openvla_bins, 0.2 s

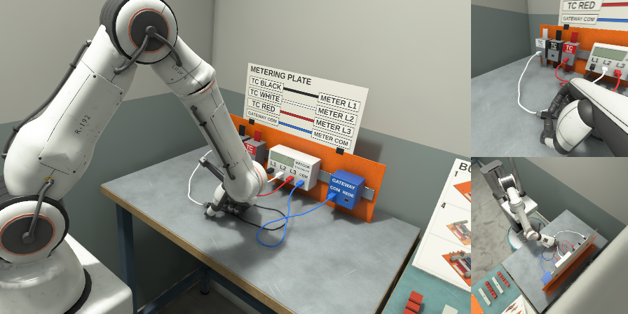R -69 164 1059, -53 65 55, 43 -35 83, 3, tips 24 49 155, 25 85 157, 9 61 106, -14 57 94, -31 55 85. Base. Camera 596, 8 -90 -42

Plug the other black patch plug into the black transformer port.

128 128 128 128 128 128 3 128 126 128 128 126 128 128 128 128 128 128 128 128 128 128 128 128 128
